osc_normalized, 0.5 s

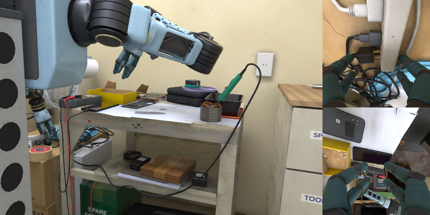R 435 -97 762, -7 45 -89, -99 -15 0, 28, tips 19 -22 131, 19 22 131, -19 21 131, -19 -22 131. L 540 321 437, 21 -16 -96, 61 80 0, 82, tips 19 49 131, 19 -49 131, -19 -49 131, -19 49 131. Base. Camera -526 -528 841, 94 27 -19, 28 -96 3

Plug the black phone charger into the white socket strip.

[0.000, 0.000, 0.000, 0.000, 0.000, 0.000, 0.50, 0.000, 0.000, 0.000, 0.000, 0.000, 0.000, 0.000, 0.000, 0.000, 0.000, 0.000, 0.000, 0.000, 0.000, 0.000, 0.000, 0.000, 0.000, -0.01, 0.000, -0.089, 0.001, 0.000, 0.079, 0.001, 0.000, 0.090, 0.001, 0.000, -0.086, 0.001, 0.000, 0.000, 0.000]
